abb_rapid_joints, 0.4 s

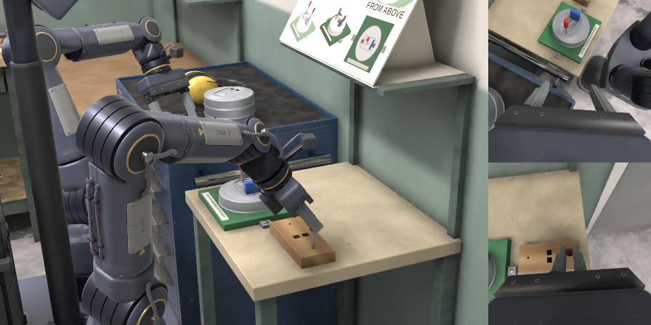R joints -33 1 -4 119 -48 45 53, 429 -137 78, 57 0 -82, 0 -100 0, 13. L joints 33 -14 1 98 13 90 -99, 300 335 149, 20 -46 -87, -91 -41 0, 80. Torso joints 375. Base. Camera -62 -1206 684, 30 88 -38, 94 -34 -4
T_ROB_R: MoveAbsJ [-33.3,1.1,-4.2,119.4,-47.5,45.2,52.9], vmax, fine, tool0;
T_ROB_R: g_MoveTo 12.5;
T_ROB_L: MoveAbsJ [32.7,-14.1,0.8,98.3,12.9,89.8,-99.4], vmax, fine, tool0;
T_ROB_L: g_MoveTo 79.8;
Set_torso [375.4];
Set_base [0.0,0.0,0.0];

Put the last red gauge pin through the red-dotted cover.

T_ROB_R: MoveAbsJ [-36.2,0.8,-1.0,113.3,-44.2,53.5,51.9], vmax, fine, tool0;
T_ROB_R: g_MoveTo 0.0;
Set_base [-0.1,-0.2,0.0];
